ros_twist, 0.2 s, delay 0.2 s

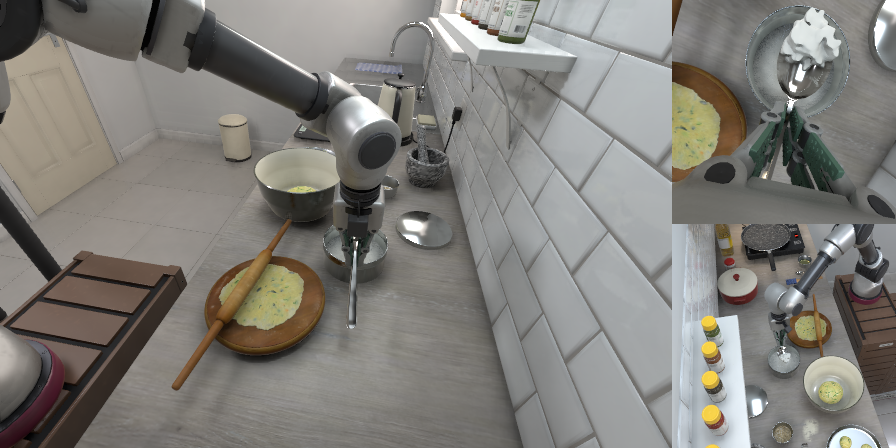R 785 240 102, 2 13 -99, 100 8 4, 9. Camera 798 -195 515, -9 77 -63, 99 16 5

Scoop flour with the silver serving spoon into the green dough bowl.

twist: {linear: {x: -0.001, y: 0.002, z: 0.038}, angular: {x: -0.02, y: 0.02, z: 0.02}}
gripper: {position: 0.000}
